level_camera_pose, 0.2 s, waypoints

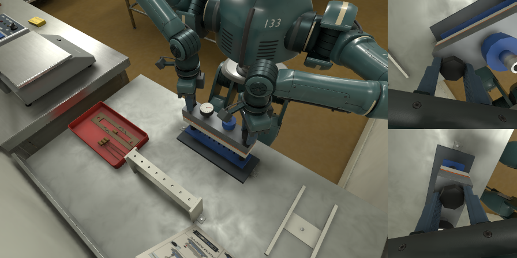R -40 536 496, 0 100 0, 17 0 99, 35. L 123 537 364, 0 100 0, -19 0 98, 34. Base. Camera 730, -5 81 59, 100 6 0
R490634374500600500517500599035 L531634341500600500481500598034 B500500500

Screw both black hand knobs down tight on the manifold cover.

R490634374500600501516499599001 L531634341500600500481500598000
